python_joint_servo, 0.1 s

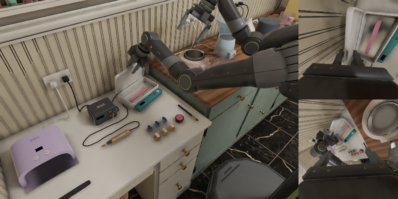R joints 62 -15 80 26 -112 71, 602 102 344, 15 54 -83, -46 -70 -54, 110. L joints 51 17 56 -2 -82 -73, 752 351 166, 41 29 -86, -86 -19 -47, 32. Torso joints 725. Camera -20 816 758, 59 -45 -67, -61 -79 -1
right.servo_j([1.075, -0.257, 1.389, 0.462, -1.950, 1.242])
right.gripper.move(0.110)
left.servo_j([0.887, 0.290, 0.976, -0.035, -1.434, -1.277])
left.gripper.move(0.032)
torso.move(0.725)

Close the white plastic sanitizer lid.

right.servo_j([1.075, -0.257, 1.387, 0.462, -1.949, 1.242])
left.servo_j([0.792, 0.282, 1.144, -0.034, -1.488, -1.273])
